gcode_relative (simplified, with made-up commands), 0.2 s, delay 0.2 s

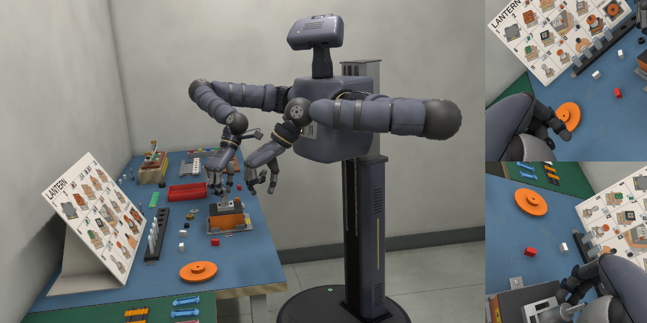R 458 33 117, 1 -1 -100, 91 42 0, 22, tips 14 28 124, 24 66 125, 5 65 125, -10 43 57, -22 42 51. L 450 291 191, 0 -1 -100, -91 42 -1, 15, tips 15 -26 125, 15 -68 125, 6 -43 74, -10 -40 66, -21 -39 60. Base. Camera 904 1241 555, -38 -89 -26, -91 41 -9

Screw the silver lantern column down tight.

T1 G91 G1 X0.0 Y-0.6 Z-0.3 A-0.3 B0.4 C15.3 S27.1
T1 M100 (ring) 0.1 1.7 -0.2
T2 G91 G1 X0.0 Y0.0 Z0.0 A0.0 B0.0 C0.0 S14.3
